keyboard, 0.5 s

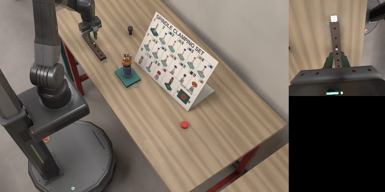R -284 1322 1249, 0 100 0, -84 0 -55, 24. Base. Camera 2249, 0 83 55, 100 0 0

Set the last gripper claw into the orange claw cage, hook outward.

> d1 f12 s2 q1
